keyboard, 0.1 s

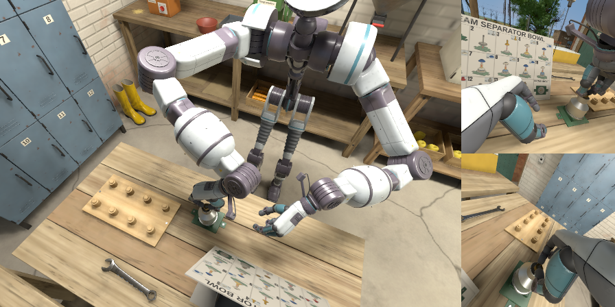R -71 785 351, 0 100 0, -94 0 33, 3, tips 24 43 133, 26 77 136, 9 56 79. L 126 805 310, -64 71 29, 41 0 91, 19, tips 21 -30 153, 22 -85 155, 9 -54 93. Base. Camera 899, 2 79 61, 100 -2 0

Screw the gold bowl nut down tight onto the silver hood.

R> e1 x3
